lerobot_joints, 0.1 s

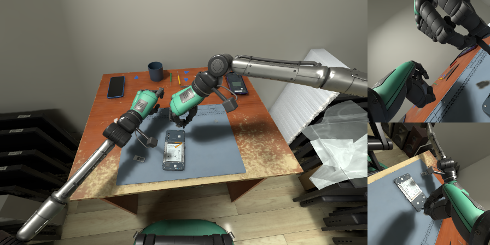R joints 92 35 -96 97 107 -55 -55, 459 -1 844, 11 -3 -99, -29 96 -6, 0, tips 13 38 125, 21 48 122, 4 54 123, -9 33 67, -19 34 62. L joints 13 29 -27 105 -3 -8 23, 582 94 824, 73 -26 -63, -52 38 -76, 10, tips 17 -29 107, 18 -65 108, 6 -43 74, -10 -40 66, -21 -40 60. Torso joints 216. Base. Head 0 44. Camera 148 0 1257, 60 0 -80, 0 -100 0
{"right_j1.pos": 92.2, "right_j2.pos": 35.2, "right_j3.pos": -95.6, "right_j4.pos": 97.2, "right_j5.pos": 107.0, "right_j6.pos": -55.2, "right_j7.pos": -55.1, "right_grip.pos": 0, "right_thumb_x.pos": 12.9, "right_thumb_y.pos": 38.1, "right_thumb_z.pos": 124.5, "right_index_x.pos": 20.6, "right_index_y.pos": 48.1, "right_index_z.pos": 122.5, "right_middle_x.pos": 4.1, "right_middle_y.pos": 53.8, "right_middle_z.pos": 122.6, "right_ring_x.pos": -8.8, "right_ring_y.pos": 32.6, "right_ring_z.pos": 67.3, "right_little_x.pos": -19.3, "right_little_y.pos": 34.1, "right_little_z.pos": 62.4, "left_j1.pos": 13.2, "left_j2.pos": 29.1, "left_j3.pos": -26.6, "left_j4.pos": 104.5, "left_j5.pos": -3.4, "left_j6.pos": -8.0, "left_j7.pos": 22.9, "left_grip.pos": 11, "left_thumb_x.pos": 17.3, "left_thumb_y.pos": -28.9, "left_thumb_z.pos": 106.6, "left_index_x.pos": 17.8, "left_index_y.pos": -65.4, "left_index_z.pos": 108.1, "left_middle_x.pos": 5.9, "left_middle_y.pos": -43.2, "left_middle_z.pos": 73.9, "left_ring_x.pos": -9.7, "left_ring_y.pos": -39.9, "left_ring_z.pos": 65.8, "left_little_x.pos": -20.9, "left_little_y.pos": -39.5, "left_little_z.pos": 59.5, "t1.pos": 216.4, "forward.pos": 0.0, "left.pos": 0.0, "turn_left.pos": 0.0, "pan.pos": 0.1, "tilt.pos": 43.9}

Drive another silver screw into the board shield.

{"right_j1.pos": 94.2, "right_j2.pos": 36.4, "right_j3.pos": -98.4, "right_j4.pos": 100.7, "right_j5.pos": 101.5, "right_j6.pos": -50.0, "right_j7.pos": -41.9, "right_grip.pos": 0, "right_thumb_x.pos": 11.0, "right_thumb_y.pos": 46.1, "right_thumb_z.pos": 121.7, "right_index_x.pos": 20.3, "right_index_y.pos": 46.6, "right_index_z.pos": 122.0, "right_middle_x.pos": 4.7, "right_middle_y.pos": 49.0, "right_middle_z.pos": 120.3, "right_ring_x.pos": -9.0, "right_ring_y.pos": 32.6, "right_ring_z.pos": 66.8, "right_little_x.pos": -18.3, "right_little_y.pos": 34.2, "right_little_z.pos": 62.6, "left_j1.pos": 13.2, "left_j2.pos": 29.0, "left_j3.pos": -26.6, "left_j4.pos": 104.2, "left_j5.pos": -3.4, "left_j6.pos": -7.8, "left_j7.pos": 22.9, "left_grip.pos": 11, "left_thumb_x.pos": 17.3, "left_thumb_y.pos": -28.4, "left_thumb_z.pos": 106.8, "left_index_x.pos": 17.8, "left_index_y.pos": -64.7, "left_index_z.pos": 108.0, "left_middle_x.pos": 5.8, "left_middle_y.pos": -43.3, "left_middle_z.pos": 74.1, "left_ring_x.pos": -9.7, "left_ring_y.pos": -40.3, "left_ring_z.pos": 65.1, "left_little_x.pos": -20.7, "left_little_y.pos": -39.5, "left_little_z.pos": 59.7, "t1.pos": 217.3, "forward.pos": 0.0, "left.pos": 0.1, "turn_left.pos": 0.0, "pan.pos": 0.2, "tilt.pos": 43.9}
